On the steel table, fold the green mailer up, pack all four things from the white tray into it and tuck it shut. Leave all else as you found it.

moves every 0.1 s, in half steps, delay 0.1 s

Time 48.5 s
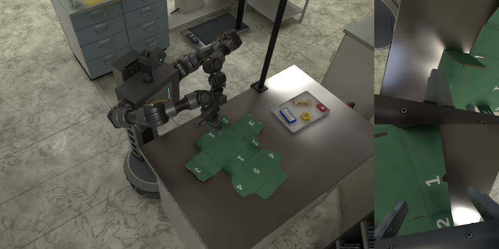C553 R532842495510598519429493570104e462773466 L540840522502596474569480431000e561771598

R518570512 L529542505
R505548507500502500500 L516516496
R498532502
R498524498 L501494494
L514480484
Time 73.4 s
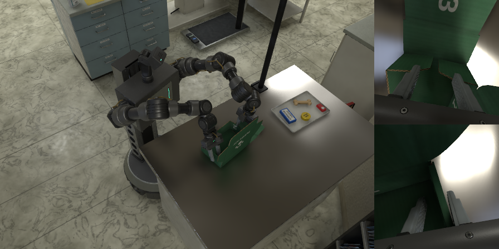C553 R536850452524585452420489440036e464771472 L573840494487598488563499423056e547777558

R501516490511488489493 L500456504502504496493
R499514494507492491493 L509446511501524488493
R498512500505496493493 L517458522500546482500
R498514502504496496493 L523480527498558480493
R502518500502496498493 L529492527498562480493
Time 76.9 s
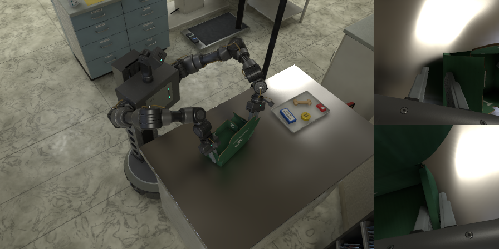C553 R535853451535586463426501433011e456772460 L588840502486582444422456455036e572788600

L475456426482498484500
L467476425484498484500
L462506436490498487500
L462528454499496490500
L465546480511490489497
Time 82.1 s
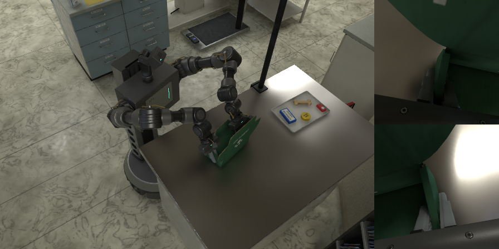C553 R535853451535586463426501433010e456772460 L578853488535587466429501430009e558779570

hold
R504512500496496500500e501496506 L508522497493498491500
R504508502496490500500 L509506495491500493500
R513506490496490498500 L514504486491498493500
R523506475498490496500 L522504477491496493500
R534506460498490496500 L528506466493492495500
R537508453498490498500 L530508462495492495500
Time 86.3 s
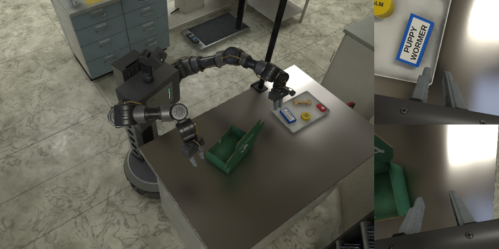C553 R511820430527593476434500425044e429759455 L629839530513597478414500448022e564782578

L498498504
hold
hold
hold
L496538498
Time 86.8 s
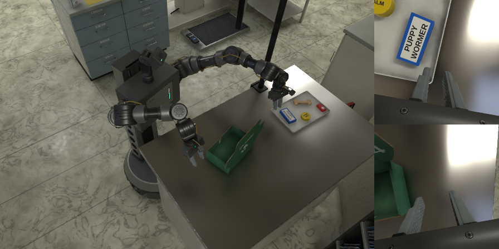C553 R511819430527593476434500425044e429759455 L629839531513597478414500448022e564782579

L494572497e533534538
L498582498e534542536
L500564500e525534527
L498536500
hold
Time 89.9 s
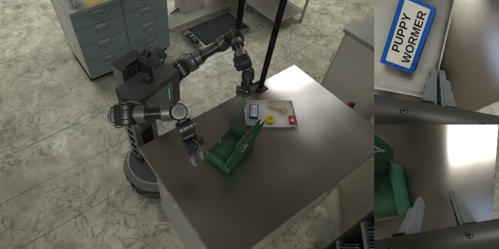C553 R511819430527593476434500425044e429759455 L583855549499597474400500505002e569786627

L481500508
hold
hold
hold
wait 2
L498498498
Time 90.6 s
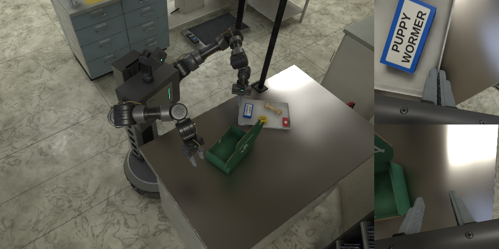C553 R511819430527593476434500425044e429759455 L578855552496597475401500513002e569786630

hold
hold
hold
L498498500500502500518
hold
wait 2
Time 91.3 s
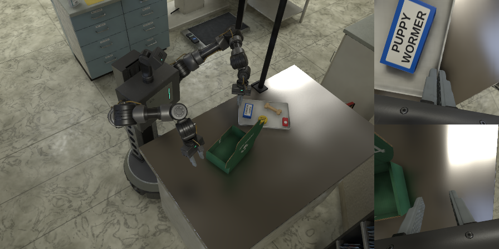C553 R511819430527593476434500425044e429759455 L577854551496597475401500513009e569786630

L500496500
L502470502
L508440499500496500505
L527426487500482496500
L549434470497466494510
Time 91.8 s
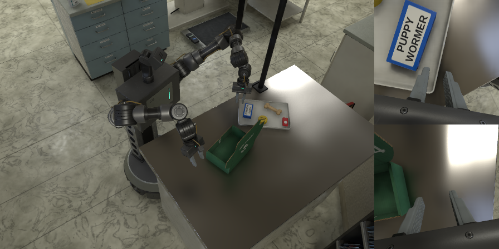C553 R511820430527593476434500425044e429759455 L578849552496597474401499512025e567784630

L579460450495444491500e492470449
L603484438493428489509
L615498434492422487500
L617500434490420485510
L617500434488420483500
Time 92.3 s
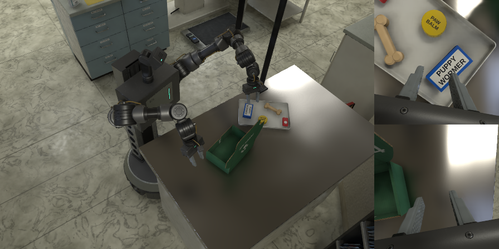C553 R511819430527593476434500425044e429759455 L598839540516595473407506464044e566778616

L617498434484420484510
L617498436482422482500
L616498438482422482509
L600500446482432484500
L589500451484440484500e475532376
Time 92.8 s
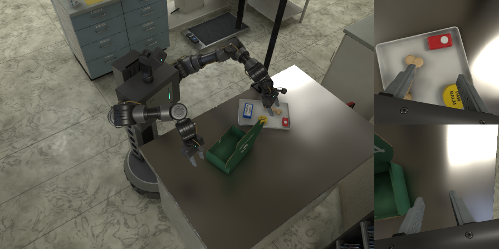C553 R511819430527593476434500425044e429759455 L627839524543589483452506413074e567781588

L574498461486450486500
L545496475493470489500
L517498490497488494500
L504500502500498498500
L500500504
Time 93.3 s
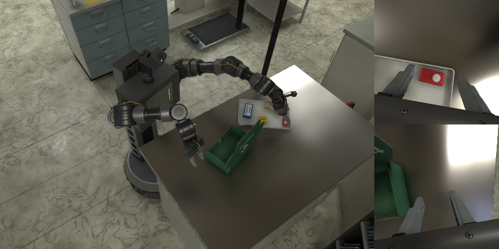C553 R511820430527593476434500425044e429759455 L642838515555583492485501401074e562789565

hold
L500518500500502500500
L500544504500504500500
L501560508500504500500
L503556508500504500500
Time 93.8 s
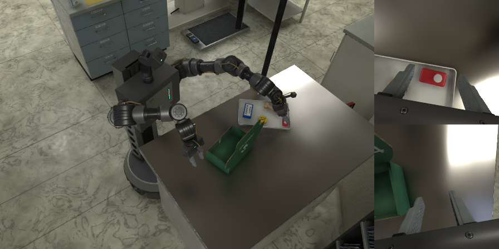C553 R511820430528593476434500425044e429759455 L642842516555583492484501401074e564790567

L500546504
L498540498
L498526498
hold
hold
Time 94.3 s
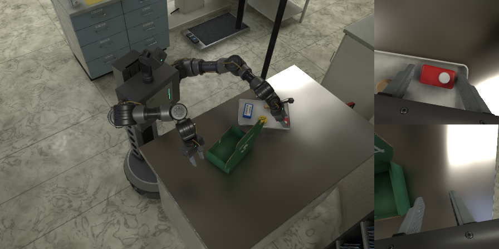C553 R511820430527593476434500425044e429759455 L642854517555583491482501402074e568794572

L500500500500500500497
hold
L498500500500502500497
L498500500
L500500500500500500497
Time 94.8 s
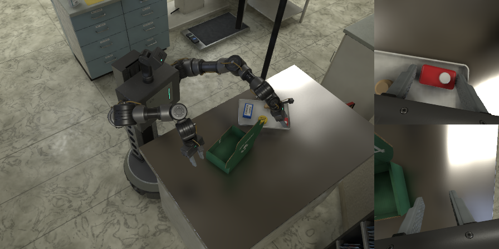C553 R511820430527593476434500425044e429759455 L642854517555583491482501402067e568794572

L500500500
L500500500500500500497
hold
hold
L500500500500500500497
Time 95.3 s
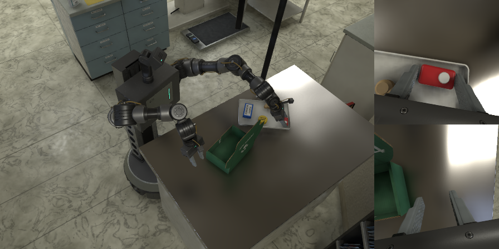C553 R511819430527593476434500425044e429759455 L642854517555583490482501402061e568794573

hold
L500500500500500500497
hold
L500500500500500500497
L498482500
L498454500
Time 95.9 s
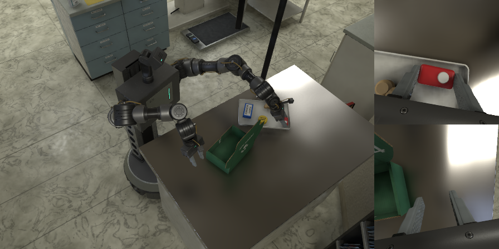C553 R511819430527593476434500425044e429759455 L642854517555583490482501402057e568794573

L488424501
L476408505
L476424505
L488460503
L498494500
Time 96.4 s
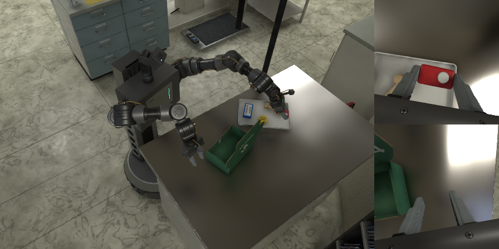C553 R510819430528593476434500425044e429759455 L638836517555583490482500402057e563786572

hold
hold
L446490488500506502500
L391480477500512504500
L359472468502518504500e472436539
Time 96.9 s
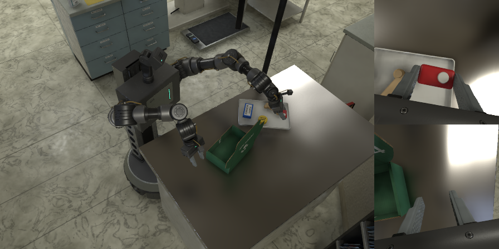C553 R511820430527593476434500425044e429759455 L633836516554584489479500402057e563784573

L360474470502518504500e463438525
L361478468503518506500e453436514
L363480466503516508500e452446506
L365482462503518508500e453454491
L363482452503518506500e443456480
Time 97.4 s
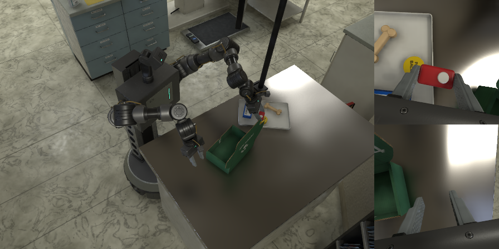C553 R511819430527593476434500425044e429759455 L598830507549586483465501407057e554769579

L372486439503520506500e439464465
L378492424503520508500e442478448
L389500410503520510500e446496432
L400502401503520508500e444506420
L407506394503522508500e441514412
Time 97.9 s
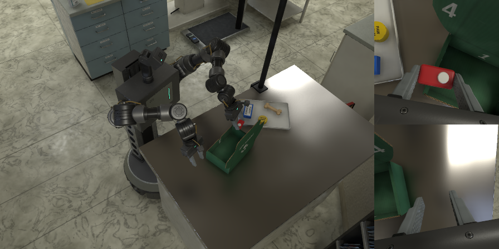C553 R511819430527593476434500425044e429759455 L567828489540589477449501414057e540762569

L409508390503522508500
L413518395503520508500
L425532410503518506500
L449562442
L475582475
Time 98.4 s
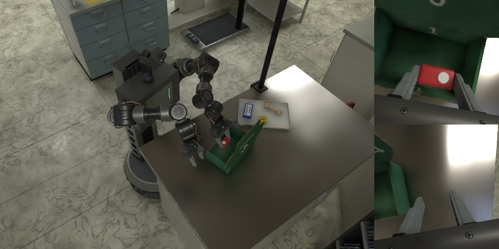C553 R511820430528593476434500425044e429759455 L545833464531592474435501424057e524769546

L488586497
L492576501
L492562501500502500500
L496548500500502500510
L498526500
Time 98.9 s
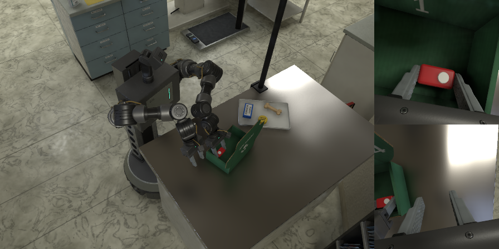C553 R511819430527593476434500425044e429759455 L542852462531592474434500425057e529777541

hold
L500500502
hold
L500500500
hold
hold
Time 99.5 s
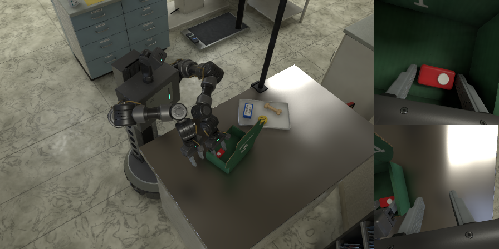C553 R511819430528593476434500425044e429759455 L542854462530592474434500425067e530779541

hold
hold
L500464500
L504428500
L508398503
L517396510
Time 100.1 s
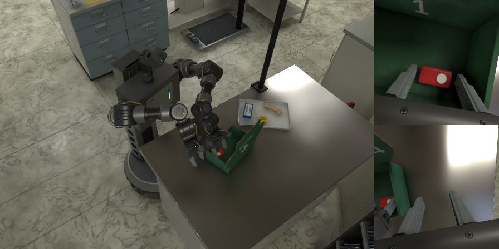C553 R511820430527593476434500425044e429759455 L543848462530592474434500425067e528776542

L546420533502504502500
L577454559504510502500
L600488583504514504500
L608506594504516504500
L610516598506516503500
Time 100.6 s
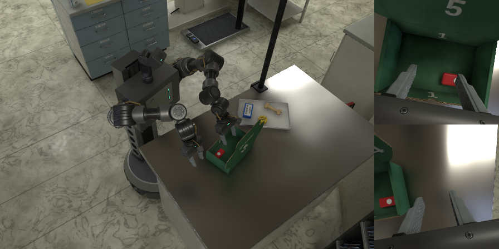C553 R511820430528593476434500425044e429759455 L556831473528592474430501429067e533768553

L606518596506516503500
L604516595504516504500e564506585
L606516594504516504503e556508584
L608516596502516504500e557522578
L608516596502518504500e557530570
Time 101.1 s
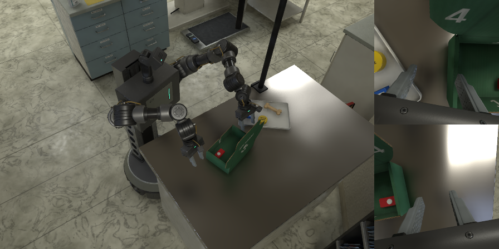C553 R511820430528593476434500425044e429759455 L584835497521594474420501440067e552769576

L608516596502518504500e554538562
L599514587502516504500e540532548
L563512557502510502500e523522525
hold
hold
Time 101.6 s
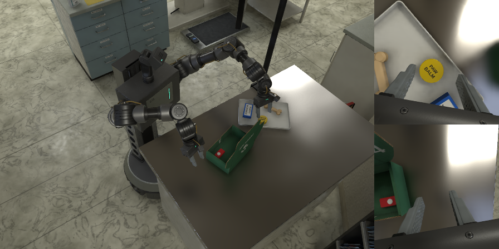C553 R511819430527593476434500425044e429760455 L609839519514595473413499452070e564777590

hold
hold
L500526500
L500552502
L498562500
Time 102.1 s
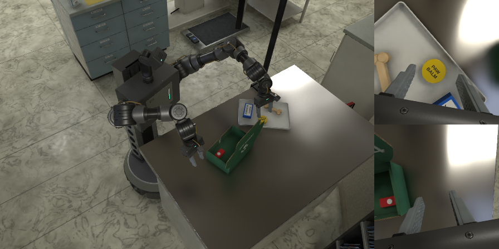C553 R511819430528593476434500425044e429759455 L609840519515595473412500452070e564778591

L498552500
L498544500
L498534500e519530506
L500522500
hold
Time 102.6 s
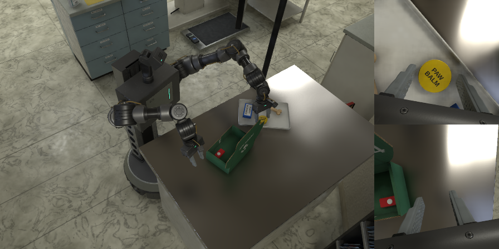C553 R511819430528593476434500425044e429760455 L608854519515595473412500452070e570786593

hold
L498498500500500500497
hold
L500500500
L500500500500500500497
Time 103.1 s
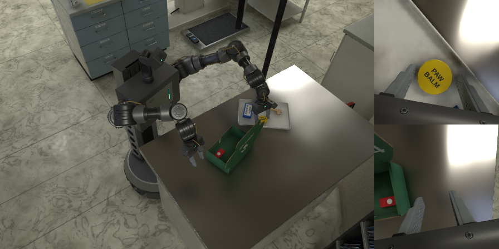C553 R511819430527593476434500425044e429760455 L608854519515595473412500452068e570786593

L500500500
L500500500500500500497
hold
L500500500500500500497
hold
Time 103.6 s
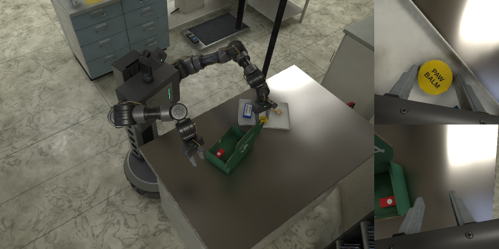C553 R511819430527593476434500425044e429760455 L608855519515595473412500452062e570786593

L500500500500500500497
hold
L498498500500500500497
hold
L500500500500500500497
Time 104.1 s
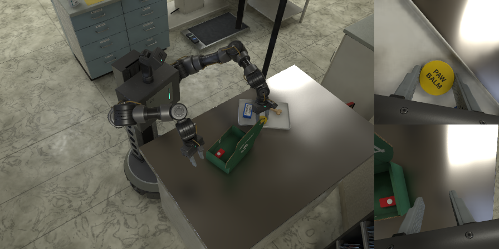C553 R511819430527593476434500425044e429760455 L608855519515595473412500452053e570786593

hold
L500500500500500500497
L500496500
L500474500
L500444500
L500416500
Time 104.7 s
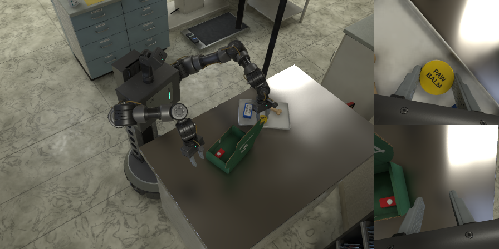C553 R511820430527593476434500425044e429760455 L609851519514595473412500452052e570785593

L498408500
L498436500
hold
L502500500
L502502500
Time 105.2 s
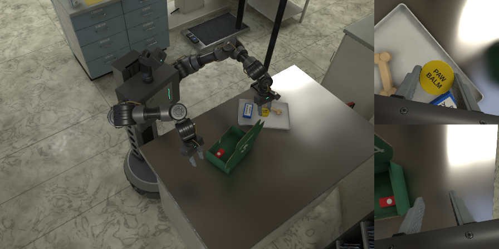C553 R511819430528593476434500425044e429760455 L608837519515595473412500452052e564778590

hold
L474492481
L430480450498504498500
L394470424496508496500
L381466415496508496500
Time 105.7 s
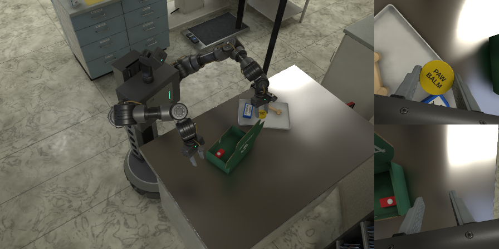C553 R511819430527593476434500425044e429760456 L600835513515595472412500453052e563776588

L383470411496508498500
L388476404496508498500
L397482397496508498500e451482427
L405488390494508499500
L412494383494510499500
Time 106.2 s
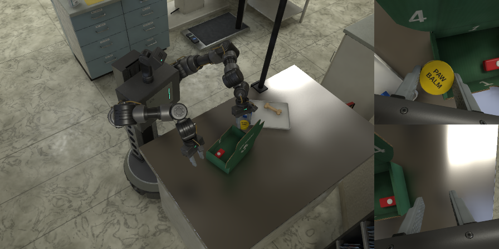C553 R511819430527593476434500425044e429759455 L572828489515593468409501460052e553771574

L419502377496510498500
L425510374496508498500
L429518375494508499500
L444538400
L469570441496504498500
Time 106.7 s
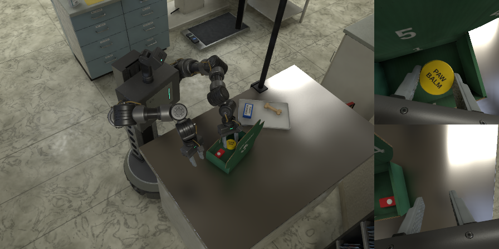C553 R511820430527593476434500425044e429759455 L552831458513592463406500467052e536775548

L491590475
L501588492
L500574496
L496560498
L498538498500500500511
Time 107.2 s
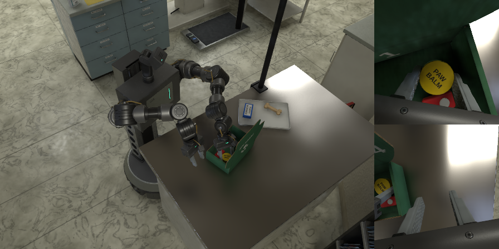C553 R511820430527593476434500425044e429759455 L550851452513591462405500467052e538786541

L500518500
hold
hold
hold
hold
hold
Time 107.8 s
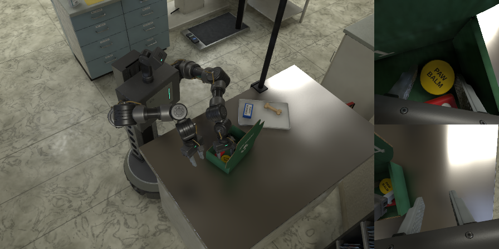C553 R511820430527593476434500425044e429759455 L549854452513592462405500467063e540788540

hold
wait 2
L500468500
L500436502
L503406506
L506400515
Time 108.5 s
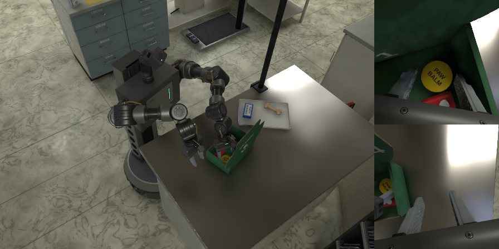C553 R511820430527593476434500425044e429759455 L550849452513591462405500467063e538786541

L519414540502506500500
L532442569504512500500
L548474599506520501500
L556500616506524501500e579474608
L559512624506524501500
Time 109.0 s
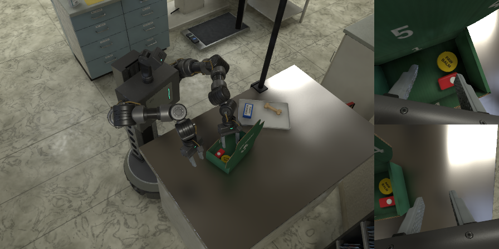C553 R511820430528593476434500425044e429759455 L555831464511592463403501475063e541775552

L557514622506524501500
L555514622506526501500
L555514622506526501500
L557514624506526501500
L559514624506524501500
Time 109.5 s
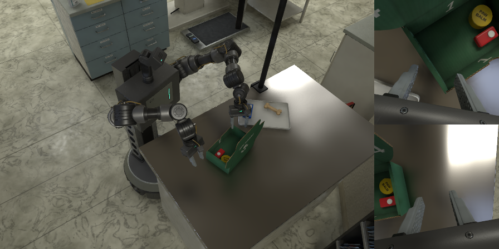C553 R511819430528593476434500425044e429760455 L570834496502594466400501497063e558773582

L559512624504524502500
L557512622504526502503e518508599
L557512622504526502500e511506591
L552514615504524502500e505508578
L533510575502514502500
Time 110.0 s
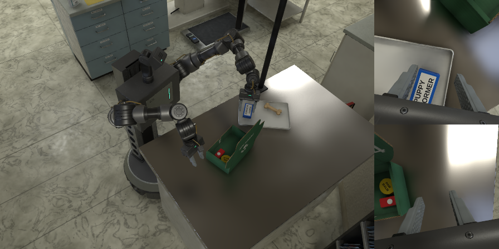C553 R511819430527593476434500425044e429759455 L584838527494595469402500519066e565776608

L513504529502506500500
hold
hold
hold
hold
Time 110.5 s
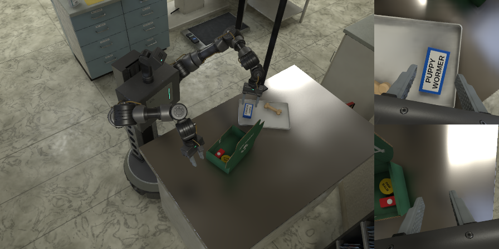C553 R511820430527593476434500425044e429760455 L589839536492595471403500526066e565777614

hold
hold
hold
L498524500
L498550502
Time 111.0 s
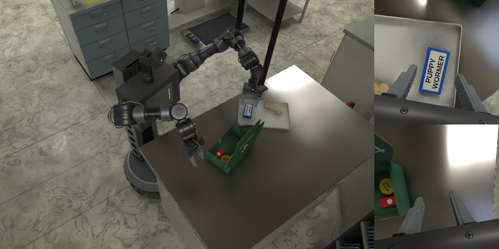C553 R511819430527593476434500425044e429760455 L589839536492595471403500526066e565777613

L500562502
L502554502
L500544500
L498536500
L498520500
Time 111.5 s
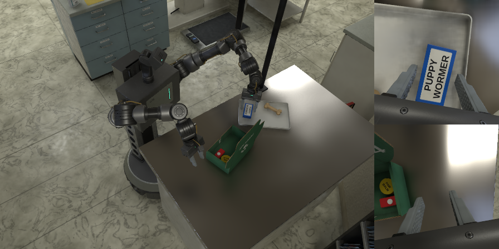C553 R511819430527593476434500425044e429760455 L589852537492595471403500526066e570783615

hold
L500500500
L500500500500500500497
hold
L500500500500500500497
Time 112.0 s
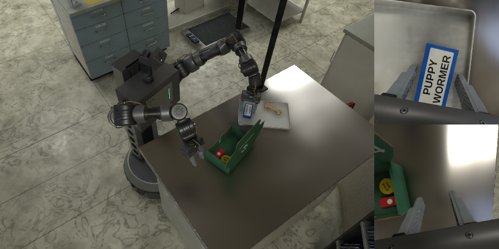C553 R511819430527593476434500425044e429760455 L589854537492595471403500526063e571785616

hold
L500500500500500500497
hold
L498500500500500500497
hold
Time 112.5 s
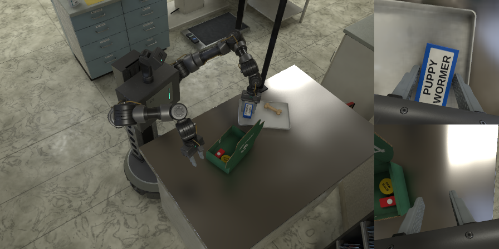C553 R511819430527593476434500425044e429760455 L589854537492595471403500526057e571785616

hold
hold
L500498500500500500497
hold
L500500500500500500497
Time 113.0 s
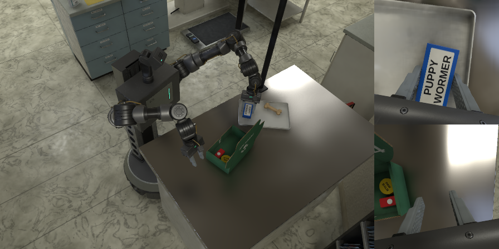C553 R511819430527593476434500425044e429760455 L589854537492595471403500526051e571785616

hold
L500500500500500500497
hold
L500486500
L500460500
L500430500
L500408500
L498420498
